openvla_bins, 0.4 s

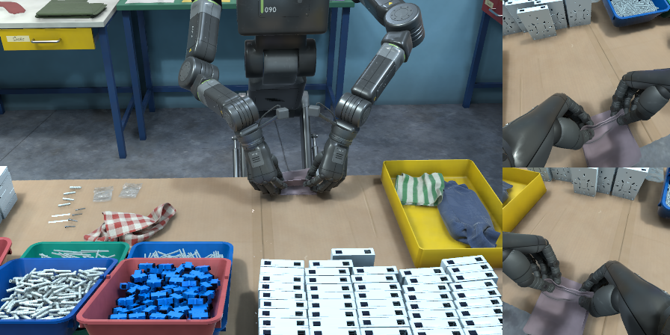R 80 41 1399, 46 46 76, 2 85 -52, 0, tips 14 40 124, 21 54 126, 4 54 125, -13 54 122, -28 55 110. L 152 35 1397, -46 48 75, -3 -85 52, 0, tips 15 -40 124, 21 -54 126, 4 -54 125, -12 -53 122, -28 -55 110. Base. Camera 808, -1 -85 -53

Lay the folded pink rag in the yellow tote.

128 129 121 128 128 128 34 128 123 128 128 131 128 128 133 128 128 134 127 128 134 128 129 130 121 128 128 128 36 128 134 128 128 123 128 128 123 128 128 122 128 128 123 128 128 128 128
